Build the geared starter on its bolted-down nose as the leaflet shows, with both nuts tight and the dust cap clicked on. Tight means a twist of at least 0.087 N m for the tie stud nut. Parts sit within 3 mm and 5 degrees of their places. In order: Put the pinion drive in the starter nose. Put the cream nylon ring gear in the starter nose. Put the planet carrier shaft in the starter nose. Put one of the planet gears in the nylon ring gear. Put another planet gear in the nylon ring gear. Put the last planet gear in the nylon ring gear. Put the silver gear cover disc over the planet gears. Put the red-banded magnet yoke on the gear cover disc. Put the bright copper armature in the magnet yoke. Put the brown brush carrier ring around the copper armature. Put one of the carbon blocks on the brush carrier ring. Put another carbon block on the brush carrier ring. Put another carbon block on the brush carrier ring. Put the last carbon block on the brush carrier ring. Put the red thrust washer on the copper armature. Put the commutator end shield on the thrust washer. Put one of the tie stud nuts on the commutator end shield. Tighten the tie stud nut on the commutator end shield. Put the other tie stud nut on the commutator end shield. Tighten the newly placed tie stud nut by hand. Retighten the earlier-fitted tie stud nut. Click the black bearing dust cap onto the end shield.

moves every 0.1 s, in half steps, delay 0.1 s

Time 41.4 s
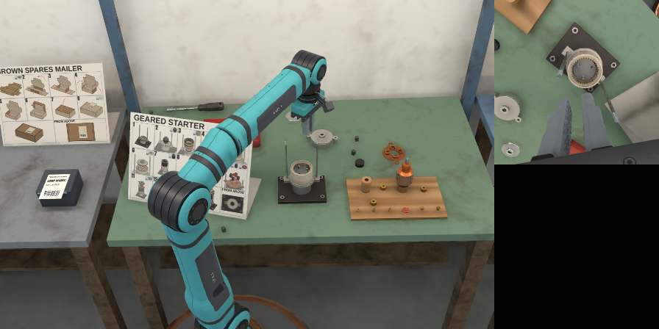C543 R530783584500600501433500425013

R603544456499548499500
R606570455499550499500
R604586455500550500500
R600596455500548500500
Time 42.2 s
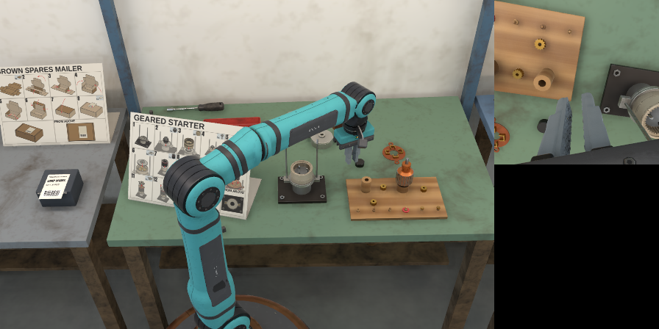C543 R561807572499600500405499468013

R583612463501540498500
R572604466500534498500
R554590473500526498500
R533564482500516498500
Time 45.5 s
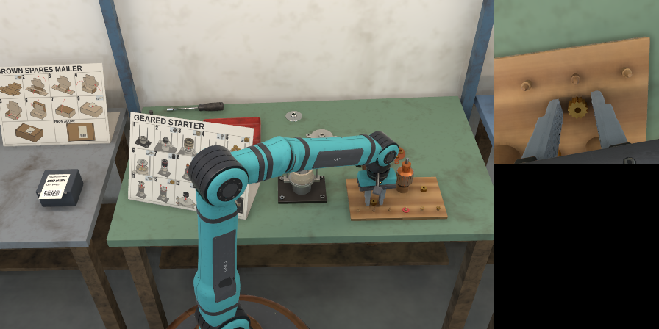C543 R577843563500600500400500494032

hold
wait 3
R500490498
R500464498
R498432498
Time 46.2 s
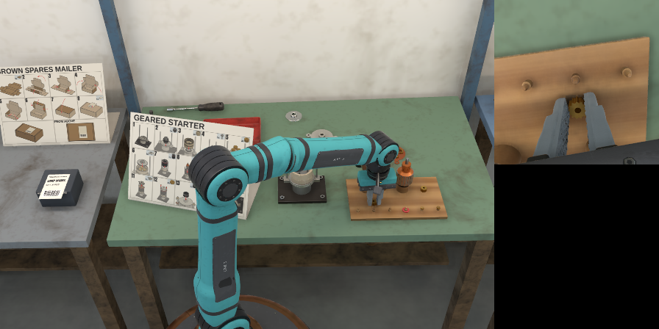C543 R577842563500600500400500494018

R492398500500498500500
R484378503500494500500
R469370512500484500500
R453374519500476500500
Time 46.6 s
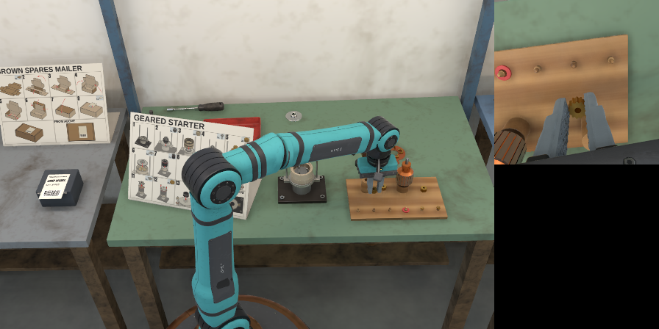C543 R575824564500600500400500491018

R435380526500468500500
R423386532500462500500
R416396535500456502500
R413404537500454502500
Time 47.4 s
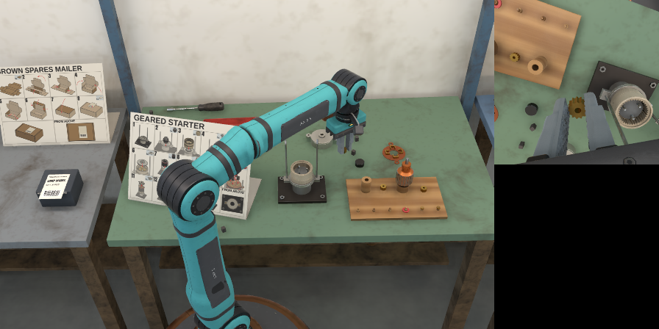C543 R549791575501600500416501445018

R408448538499452502500
R408458539499452502500
R408470539500452503500
R411486538501454501500
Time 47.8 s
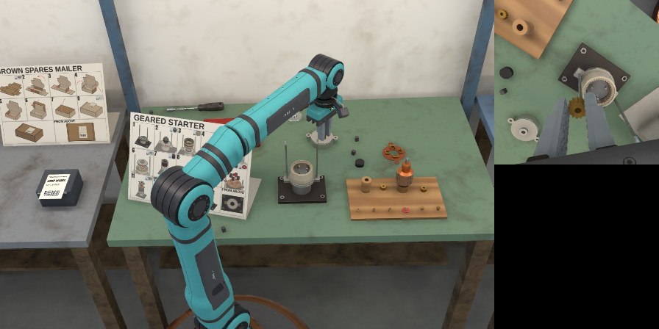C543 R536784581501600499432500427018

R417514535501456502500
R427546530501462502500
R448584520501474502500
R469610511
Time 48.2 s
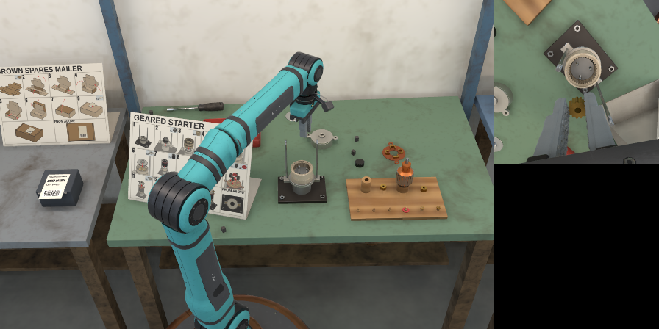C543 R523788587500600500451500413018

R486626503500494500500
R496626500
R499608498
R499582498
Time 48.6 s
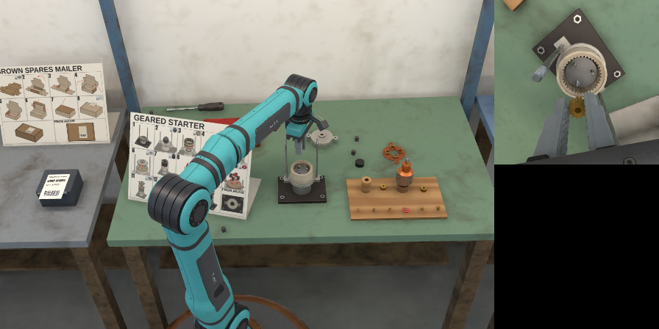C543 R521810589500600499455499411018

R498548496
hold
hold
hold
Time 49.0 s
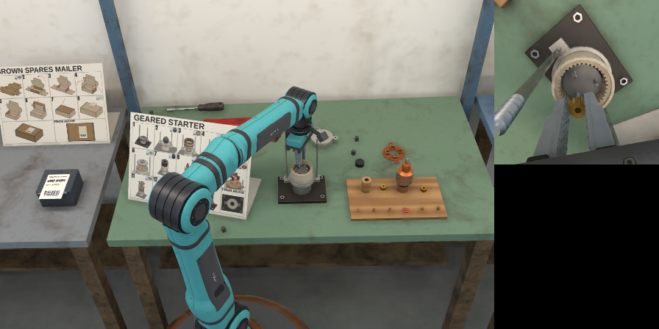C543 R521817588500600500455500411018

hold
R499500498
R499504498
R501508497
R501510497
R499512498
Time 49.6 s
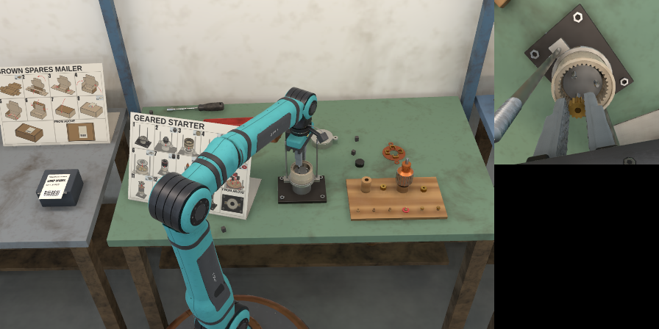C543 R521817588500600500455500411018

R498512496
R498512496
R498508496
hold
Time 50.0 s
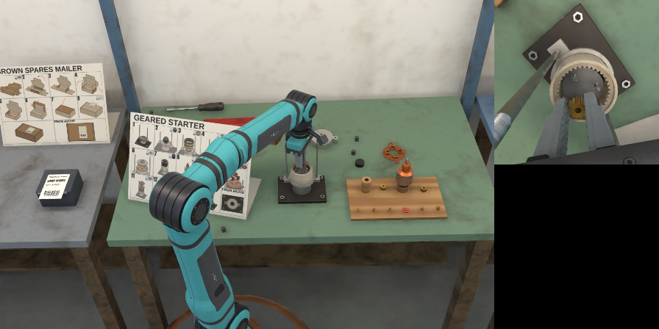C543 R521820588500600499455500411018

hold
hold
R499498498502500499510
R499498498500500500505
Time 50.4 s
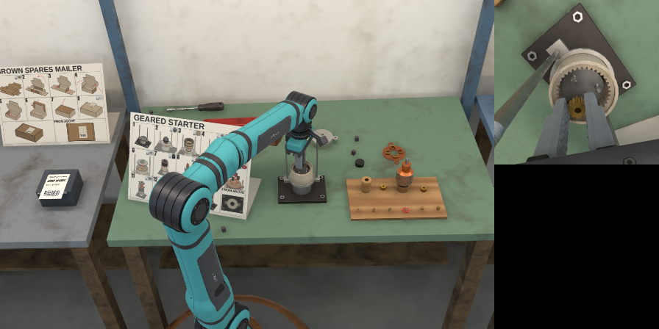C543 R521821588500600500455500411019

hold
hold
hold
hold
R499486498
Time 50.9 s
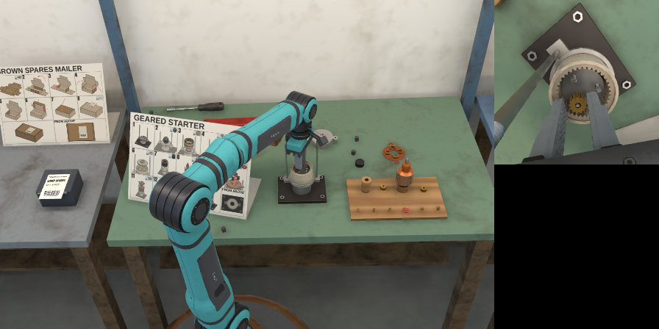C543 R521821588500600499455500411023

R499460498
R499428498
R498396496
R501378497
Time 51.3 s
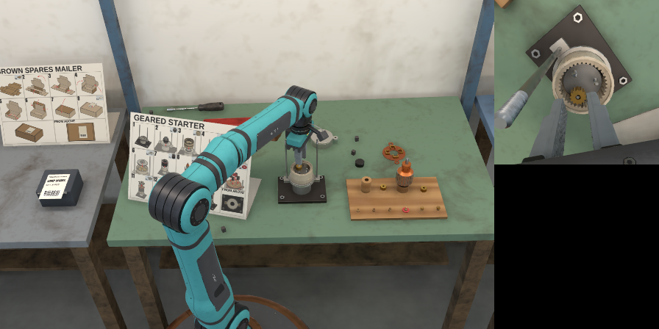C543 R521814588500600500455500411023

R501372497
R510382497
R532400493500498500500
R563428491500496500500
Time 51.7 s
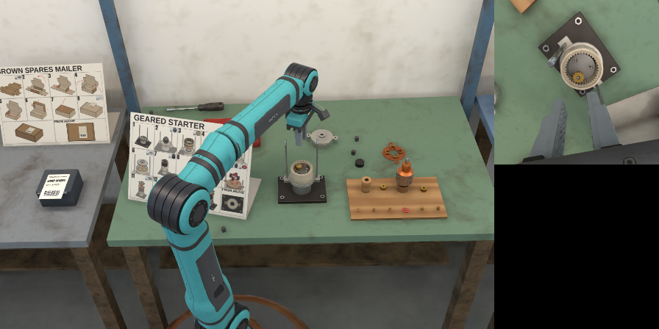C543 R522794588500600500455500411023

R594458486500492500500
R615486485500492500500
R628510485500490500500
R629526484500490500500
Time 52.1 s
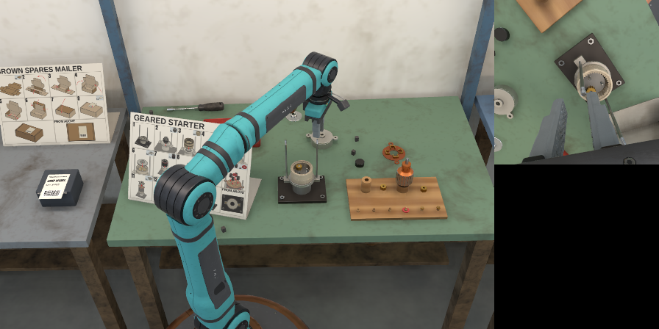C543 R537787587500600500459500409023

R629540484500490500500
R626550483499492498500
R622558482499492498500
R616566484499492498500
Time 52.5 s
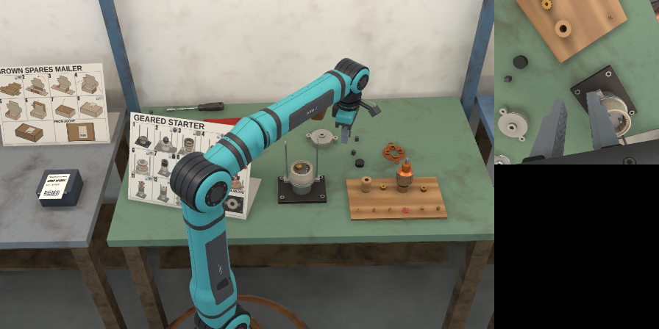C543 R558794585499600500464500407023

R612576485499492498500
R604584487499492498500
R595594487499492498500
R585602488
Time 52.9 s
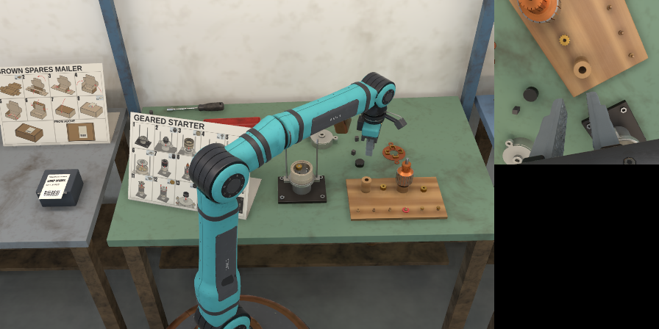C543 R578808582499600500469500405023

R568610490501494497500
R550608492
R530594495
R513570496
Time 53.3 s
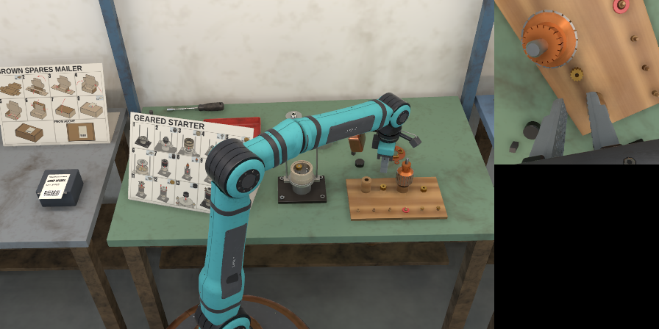C543 R588824581500600500471500404023

R505540496500500500500
hold
hold
hold
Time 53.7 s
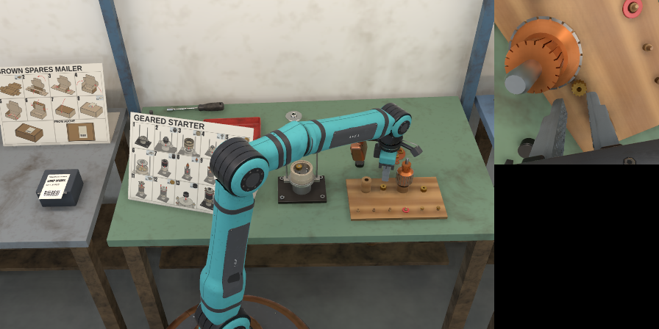C543 R589832581500600500471500404023

hold
R499496496500500500509
R501494496
R502494493
R502498493
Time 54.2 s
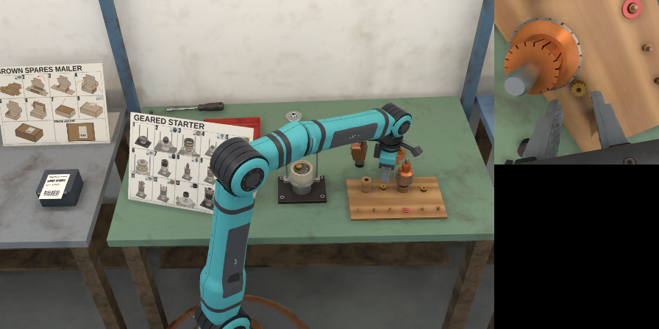C543 R589831581500600500471500404032

R500518494
R499540496
R499558496
R499562498
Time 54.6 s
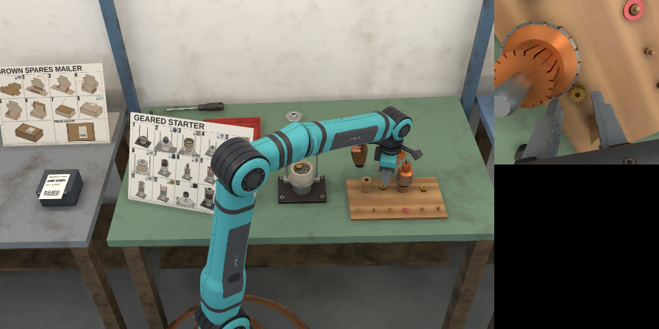C543 R589837580500600500471500404032

R499544498
hold
hold
hold
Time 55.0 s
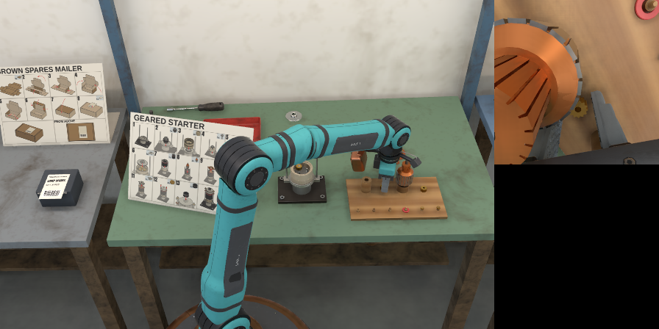C543 R589842580500600500471500404032

hold
R499498498500500500468
hold
hold
hold
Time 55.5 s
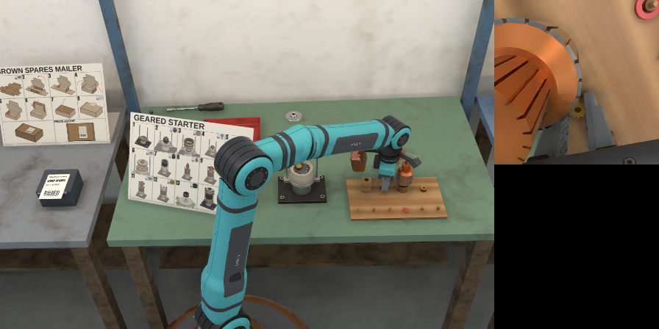C543 R589843580500600500471500404017

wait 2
R499480498
R499450498
R499414498
R499386498
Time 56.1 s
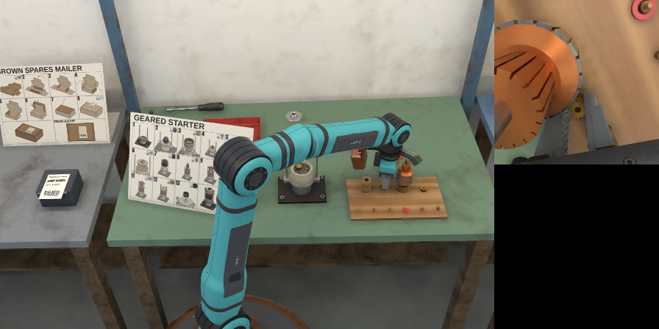C543 R590836580500600500471500404017

R487374498500496500500
R468374497500490500500
R443380498500482500500
R423386501500476500500
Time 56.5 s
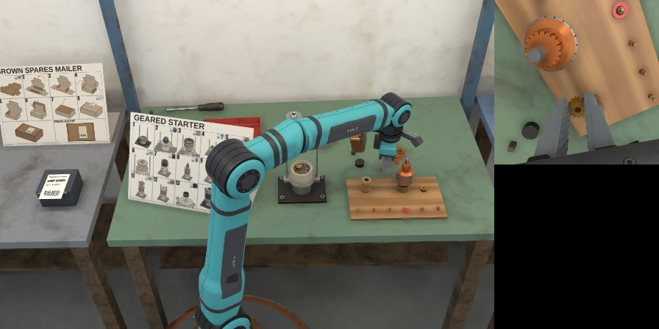C543 R587819580500600500474500403017

R407392501500470500500
R398396501500468500500
R391402500500464500500
R385406501500464502500
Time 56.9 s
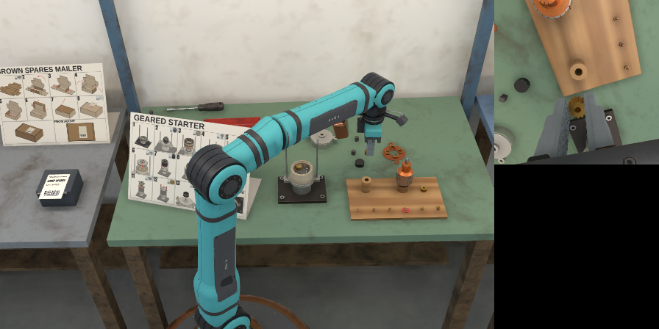C543 R570799581501600500493500400017

R382414502500462502500
R376422502500460502500
R370434501500458502500
R363450500502456500500
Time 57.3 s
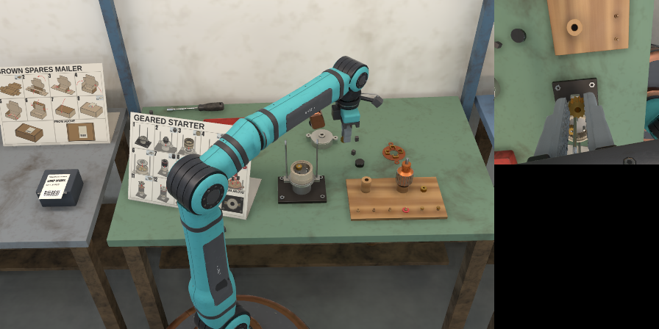C543 R552787582500600500513500401017

R364478502502456500500
R368514503500456500500
R387554502499462502500
R413592500499472502500
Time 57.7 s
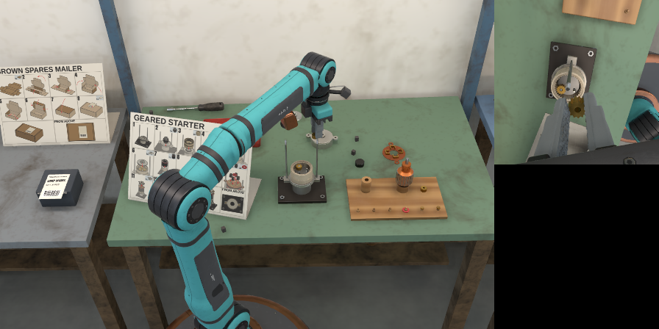C543 R530785582501600500537500407017

R442618499501482503500
R467634500
R483626498502494501500
R494606499
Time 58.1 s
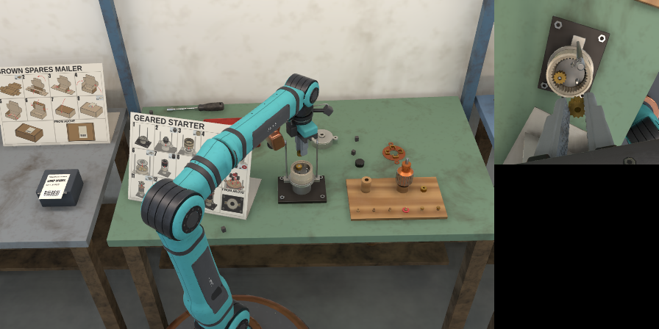C543 R521804583500600500547500412017

R497574496
R499540497500500500500
hold
hold
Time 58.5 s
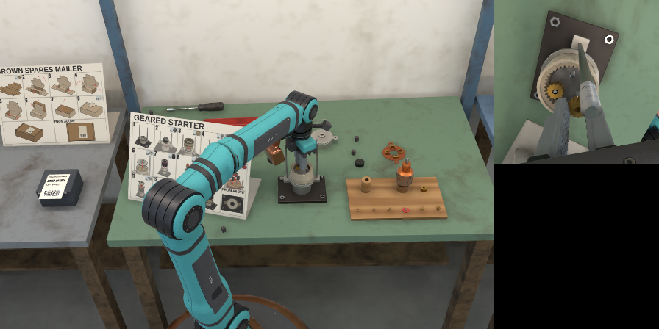C543 R520816583500600500547500412017

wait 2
R499500497
R499504497
R499508497
R499510497
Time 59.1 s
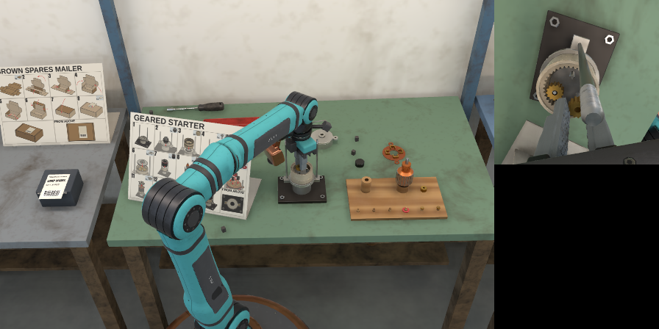C543 R520817583500600500547500412017

R499512497
R499512497
R499512497
hold
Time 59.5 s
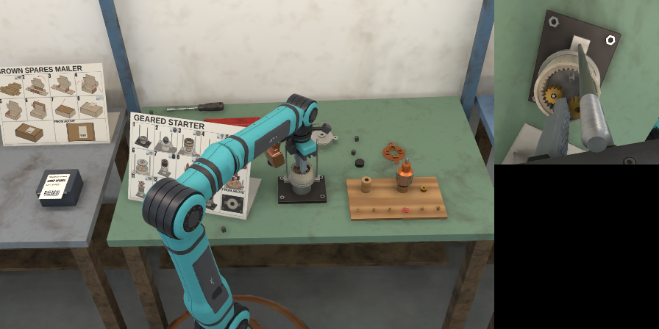C543 R520819583500600500547500412017

hold
hold
hold
R499498497500500500510
R499498497500500500506
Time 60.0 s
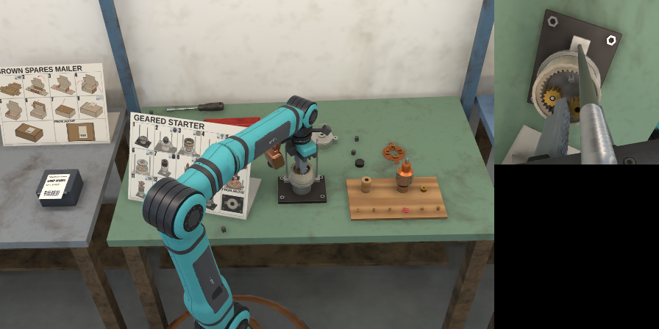C543 R520820583500600500547500412017

hold
hold
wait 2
R499482497
R499452497
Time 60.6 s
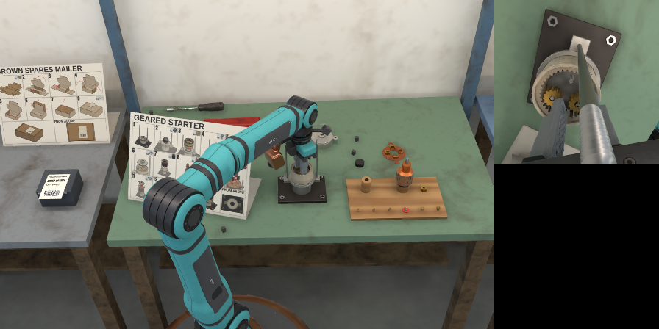C543 R520820583500600500547500412023

R499416497
R499386497
R508370498500508500500
R524366497500522500500
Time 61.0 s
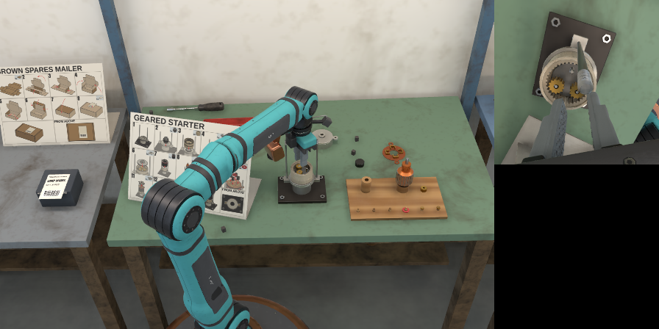C543 R520809582500600500547500412023

R549378497500542500500
R575400496500564500500
R594424493500582500500
R605448492500592500500
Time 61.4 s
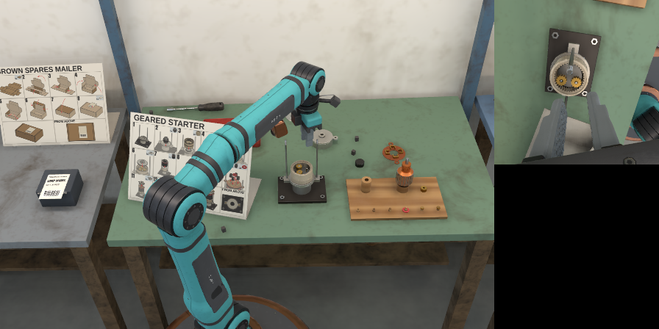C543 R527789582500600500529500404023

R609466493500594500500
R610478492500596500500
R610488491500596498500
R609496490500594498500
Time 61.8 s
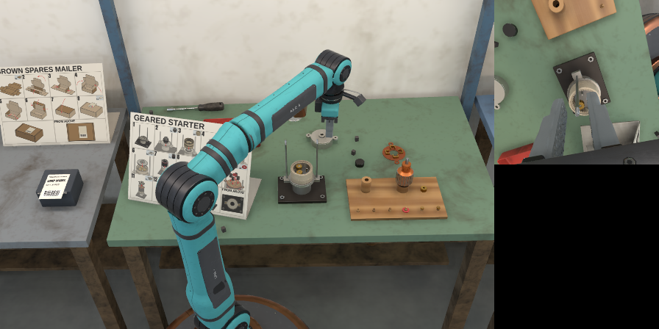C543 R545782582499600500477500403023

R608502492499594498500
R608506492499594498500
R607512492500594500500
R607516492501594499500
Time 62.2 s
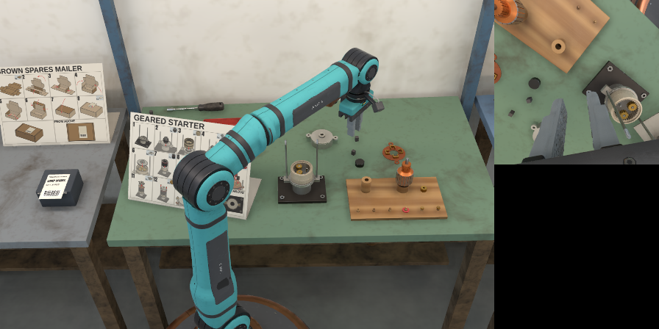C543 R563782581500600500429500429023

R607522491501594498500
R608526492499594497500
R609532491499594497500
R607538493500594498500
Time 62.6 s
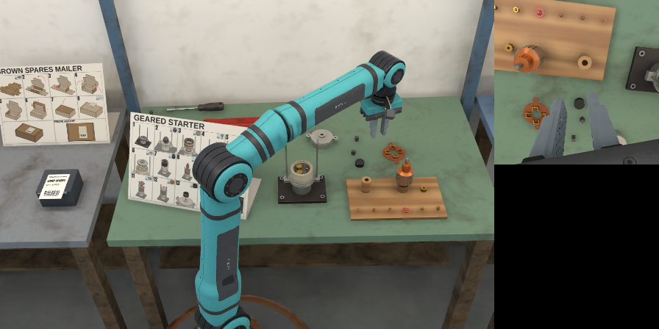C543 R581786580500600500403500476023

R608544491500594498500
R606550493500594500500
R606560492500594500500
R607572494499592498500
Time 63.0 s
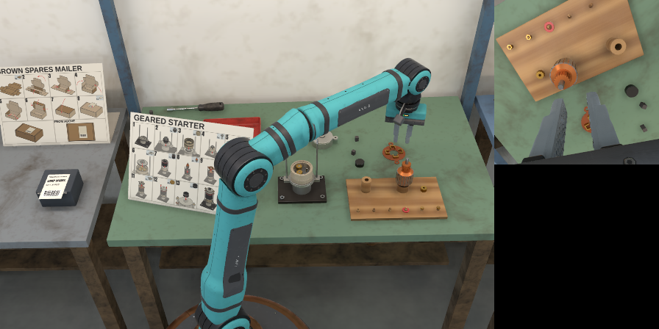C543 R601794579499600500407499536023

R600586492499586498500
R587602494499578498500
R566616494500560497500
R541624495501538499500
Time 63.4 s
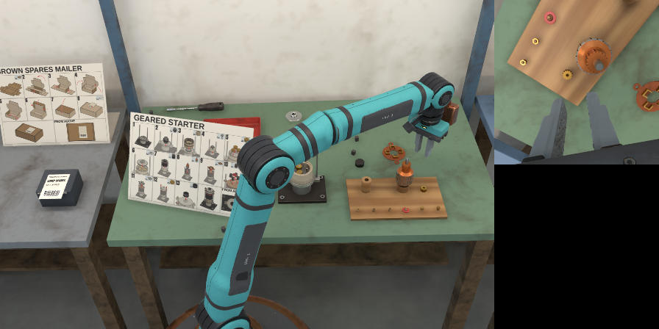C543 R617809578499600500435500576023

R521618496501520498500
R507600497
R501570498
R499538497
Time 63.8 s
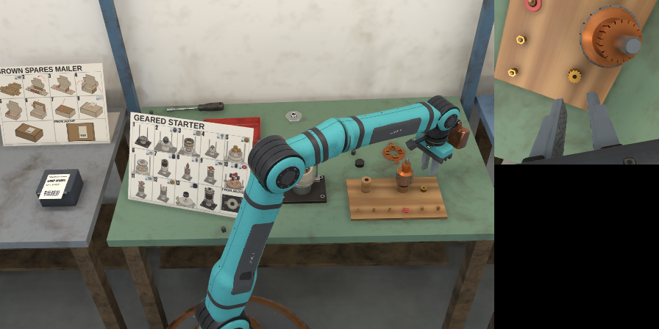C543 R621826578500600500445500584023

hold
hold
hold
hold
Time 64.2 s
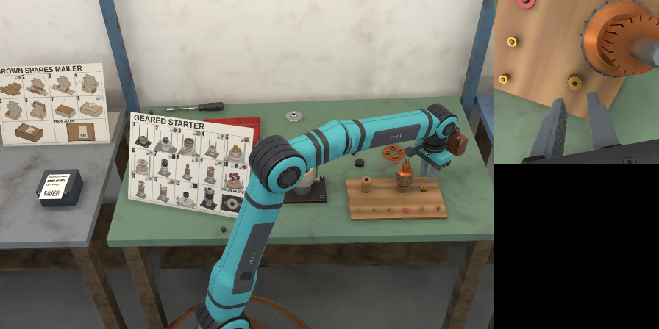C543 R621832578500600500445500584023

R498496499500500500509
R499494497
R499496497
R502504497
R502526497
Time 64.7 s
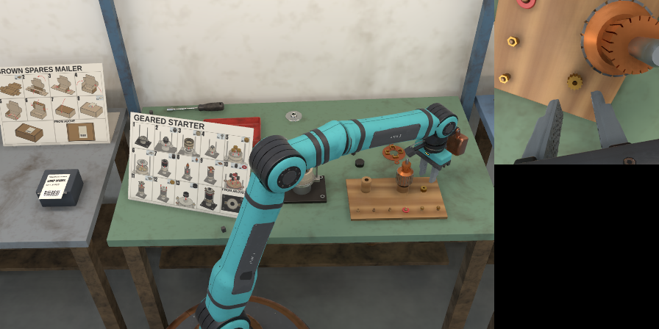C543 R621831578500600500445500584032

R499546497
R499558497
R498556499
R499536497
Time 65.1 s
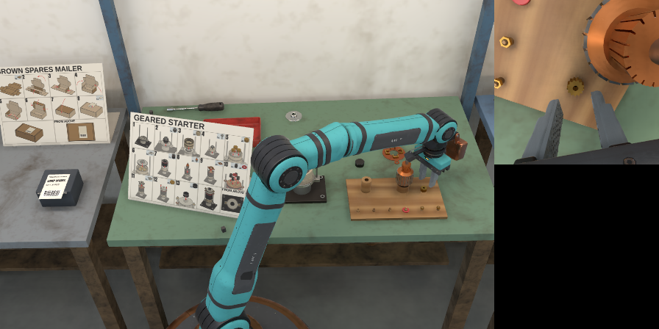C543 R622839578500600500445500584032

hold
R498504496
hold
R498498499
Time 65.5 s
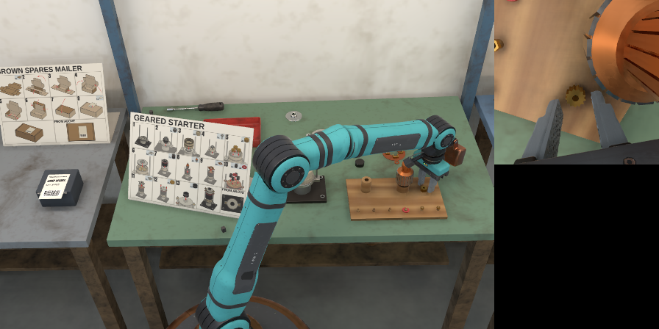C543 R622843578500600500445500584032

hold
R498496499500500500468
hold
hold
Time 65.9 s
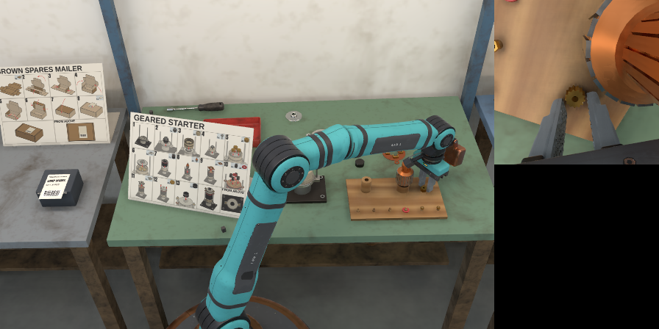C543 R622843578500600500445500584018

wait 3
R499480497
R499450497
R499414497
R498386499
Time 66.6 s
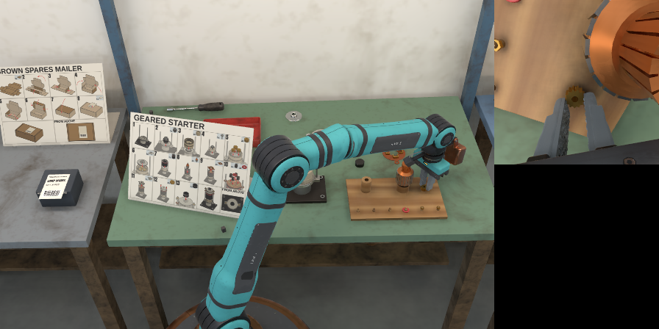C543 R622840578500600500445500584017

R491370499500494500500
R477364499500488500500
R456366502500478500500
R434372503500468500500
